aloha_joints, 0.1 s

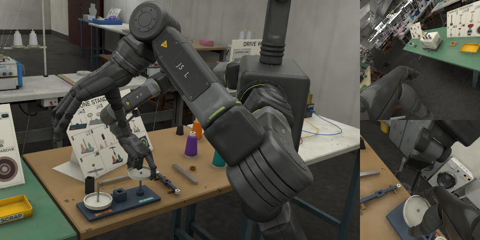R joints 80 27 -103 83 -60 83 76, 364 -103 107, -5 -7 -100, -91 42 1, 86, tips 14 -2 124, 24 100 126, 6 98 125, -10 43 56, -22 42 51. L joints 115 91 -74 121 84 -100 43, 332 433 452, 0 -1 -100, -96 -29 1, 96, tips 15 12 123, 21 -106 124, 4 -106 125, -13 -107 122, -28 -104 102. Torso joints 377. Base. Camera 93 1070 711, 12 -94 -32, -99 -15 7
[2.004, 1.580, -1.286, 2.107, 1.470, -1.739, 0.756, 1.00, 0.015, 0.012, 0.123, 0.021, -0.106, 0.124, 0.004, -0.106, 0.125, -0.013, -0.107, 0.122, -0.028, -0.104, 0.102, 1.389, 0.467, -1.802, 1.441, -1.052, 1.449, 1.320, 0.90, 0.014, -0.002, 0.124, 0.024, 0.100, 0.126, 0.006, 0.098, 0.125, -0.010, 0.043, 0.056, -0.022, 0.042, 0.051, 0.377, 0.000, 0.000, 0.000]

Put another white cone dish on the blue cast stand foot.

[2.004, 1.580, -1.286, 2.107, 1.470, -1.739, 0.756, 1.00, 0.015, 0.012, 0.123, 0.021, -0.106, 0.124, 0.004, -0.106, 0.125, -0.013, -0.107, 0.122, -0.028, -0.104, 0.102, 1.347, 0.448, -1.814, 1.396, -1.075, 1.426, 1.286, 0.74, 0.015, 0.011, 0.125, 0.023, 0.095, 0.128, 0.007, 0.094, 0.125, -0.011, 0.043, 0.055, -0.022, 0.042, 0.051, 0.377, 0.000, 0.000, 0.000]
